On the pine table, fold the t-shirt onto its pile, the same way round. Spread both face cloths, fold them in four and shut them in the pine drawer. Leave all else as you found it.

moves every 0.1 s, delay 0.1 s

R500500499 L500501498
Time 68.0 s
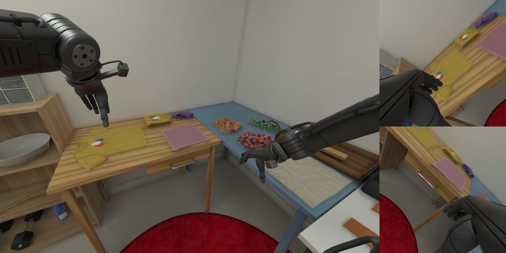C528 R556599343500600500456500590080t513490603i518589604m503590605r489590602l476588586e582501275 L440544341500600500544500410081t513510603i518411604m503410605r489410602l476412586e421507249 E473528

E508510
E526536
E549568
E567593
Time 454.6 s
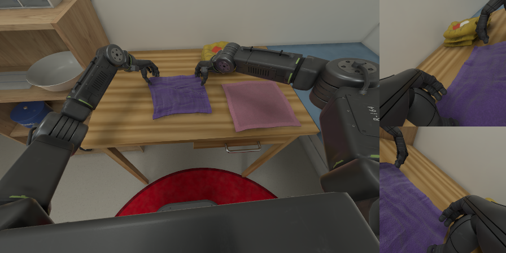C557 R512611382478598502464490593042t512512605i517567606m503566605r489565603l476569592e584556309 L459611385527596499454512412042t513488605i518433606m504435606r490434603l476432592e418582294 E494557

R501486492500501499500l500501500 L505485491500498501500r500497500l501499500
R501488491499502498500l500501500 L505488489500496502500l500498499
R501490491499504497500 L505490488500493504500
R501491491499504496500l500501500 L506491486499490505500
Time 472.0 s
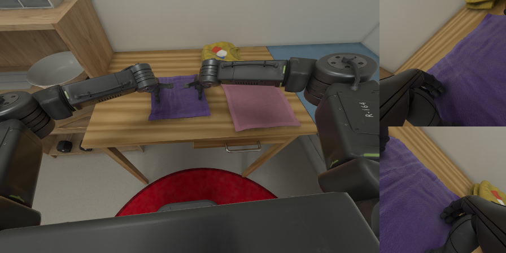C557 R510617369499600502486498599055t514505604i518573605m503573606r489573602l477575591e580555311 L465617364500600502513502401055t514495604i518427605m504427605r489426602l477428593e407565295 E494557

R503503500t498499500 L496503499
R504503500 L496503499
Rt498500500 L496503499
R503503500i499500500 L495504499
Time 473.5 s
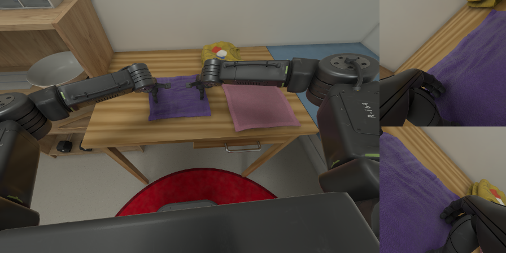C557 R512617369500600502486498599055t513505604i518573605m503573605r489573602l477575591e581555311 L463617364500600502513502401052t514493605i518429605m503428605r489431602l477431592e406565294 E494557

Rm500501500 Li500505500m500505500r500505500l500504500
Lt499497500m500505500r500506500l500506500
Lt499499500r500506500l500505500
Lm500503500l500504500
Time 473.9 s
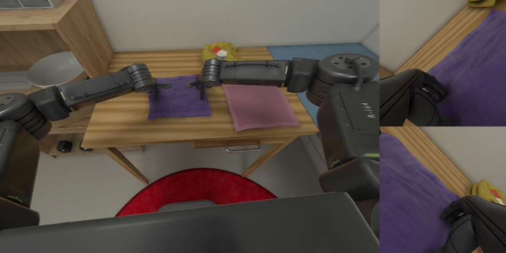C557 R512617369500600502486498599055t513505604i518573605m504573605r489573602l477575591e581555311 L463617364500600502513502401038t514485604i518434605m503433605r489436602l477435592e406565294 E494557

Li500502500m500503500r500503500l500503500
Rt499505500i500495500m500495500r500495500l500494500 Lt499494499i500505499m500504499r500502500
R501504500t500505500 Lt500485497i500509498m500506499r500502500
Ri500495500r500495500l500495500 Lt501477494i499513497m500508498r500502500l500502500
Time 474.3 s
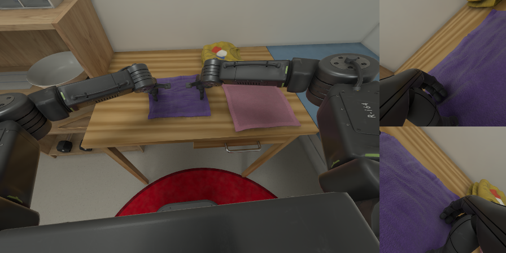C557 R512617369500600502486498599053t513506604i518571605m504572605r489571602l477572592e581555311 L463617364500600503513503401033t514483604i518437605m503437605r489441602l477439592e406565294 E494557

Rt500505500i500495500m500495500r500495500l500495500 Lt501479494i499512498m500507499r500502500l500502500
Rt500505500i500495500m500495500r500495500l500494500 Lt500486495i500510498m500507499r500504500l500504500
Rt500505500i500495500m500495500r500495500 L500503499t500492498i500507499m500506500r500505500l500505500
Rt500505500i499495500m500495500r500495500l500495500 L500504499i500507499m500505500l500505500
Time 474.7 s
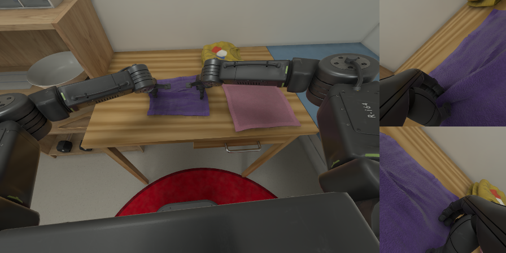C557 R512617369500600502486498599046t513508604i518566605m504566605r489565602l477565592e581555311 L463617364500600503513503401005t515464599i517448603m503445603r490445602l477442592e406565293 E494557

Rt500506500i499495500m500495500r500495500l500495500 Lt500492498i500508499m500505500r500504500l500505500
Ri500495500m500495500r500495500l500495500 Lt500491497i500509498m500506499r500503500l500504500
Rt500506500i500495500m500495500r500495500l500495500 Lt500490496i500510497m500506499r500503500l500504500
Rt500506500i500495500m500495500r500495500l500495500 Lm501506499r500503500
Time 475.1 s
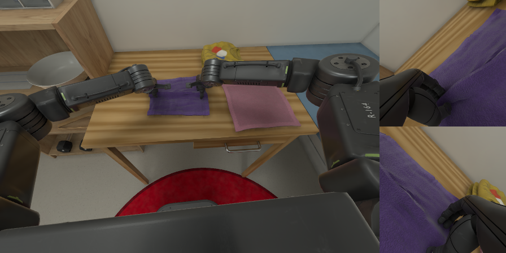C557 R512617369500600502486498599038t513511604i518561605m504561605r489559602l477559592e581555311 L463617364500600503513503401003t515464601i518449604m503447604r490450602l477448592e406565294 E494557

Ri500495500m500495500r500495500l500495500 Lt500489496i499510497m501506499l500502500
Rt500506500i500495500m500495500r500495500l500495500 Li499511497l500502500
Rt500506500i500494500m500495500r500495500l500495500 Lt500488495m500506498r500501500
Rt500506500i500494500m500495500r500495500l500495500 L499504499i500512496m500506498r500502500l500502500
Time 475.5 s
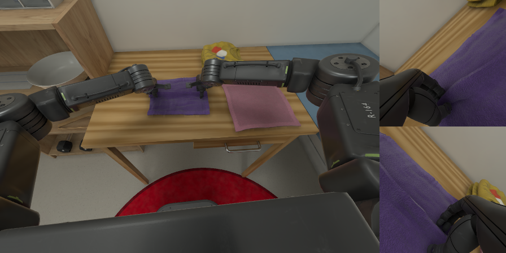C557 R512617369500600502486498599030t513514604i518556606m504556605r489554602l477554592e581555311 L463617364500600503513503401002t515464601i517449605m504449605r490452602l477450592e406565294 E494557

Rt500506500i500494500m500495500r500495500l500495500 Lt500487494m500507498
Rt500507500i500494500m500495500r500495500l500495500
Rt500507500i500493500m500495500r500495500l500495500
Rt500507499i499493499m500495500r500494500l500495500 Li499513496l500501500
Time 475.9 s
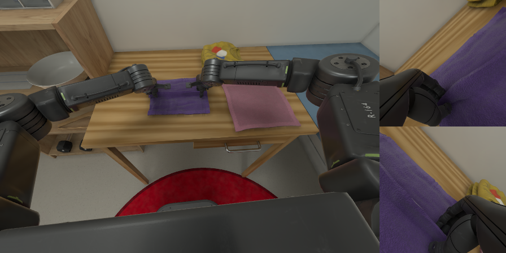C557 R512617369500600502486498599018t512519605i518549606m504550605r489547602l477547592e581555311 L463617364500600503513503401002t515464601i518449605m503450605r490454602l476452592e406565294 E494557

R500503499t500508500i499493499m500495500r500494500l500495500 Lr500501500
Rt500507500i500493499m500495500r500494500l500495500 Lt500486494
R500504499t500506500m500496500 Lm500507498l500501500
Rt501508499i500494498m500495500 Li500513495r500501500
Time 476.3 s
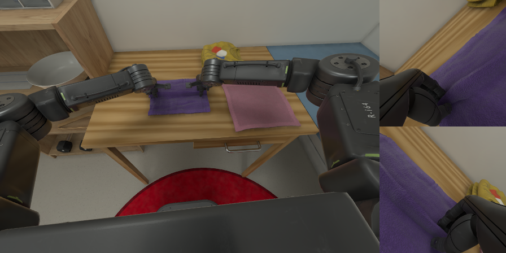C557 R512617369500600502486498599006t512525605i518543606m504544605r489540603l476541592e581555311 L463617364500600503512503401002t515464602i517449605m503450605r490455602l476453592e405565294 E494557

R501504500t501508499m500495500 L499504499t501485493
Rt501504500m500495500 Li500514495m501507497r500501500l501501500
Rt502513496i499495498m500498498
R501504499t503522492i498490496m500495497r500499500
Rt504530488i498486494m500493496 Lm500507497
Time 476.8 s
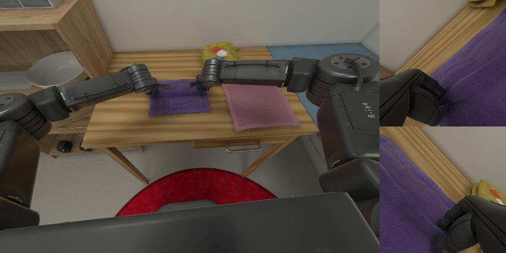C557 R512617369500600502486498599003t512525606i518542605m504541606r489539602l476540592e581555311 L463617364500600503513503401002t515464602i518450605m503450605r490456602l477454592e406565294 E494557

hold
Rm501493496
Rt504528488i499486493m502493496
hold
